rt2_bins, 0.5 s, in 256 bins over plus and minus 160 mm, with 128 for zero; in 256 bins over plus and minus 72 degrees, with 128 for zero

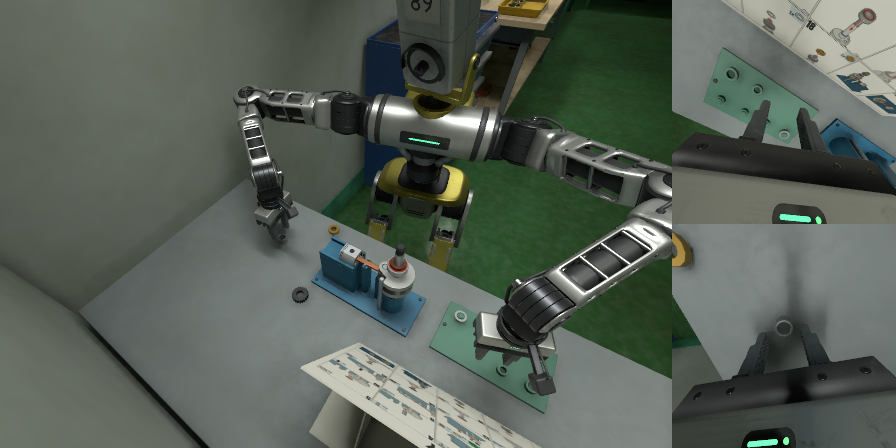R 296 -351 52, 0 0 -100, 99 -11 0, 44. L 490 241 132, 0 0 -100, 16 -99 0, 39. Base. Camera 786 74 764, -60 -29 -75, -38 92 -5

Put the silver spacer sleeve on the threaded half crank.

0 128 128 102 128 128 128 153 128 128 128 128 128 128 166 128 128 128
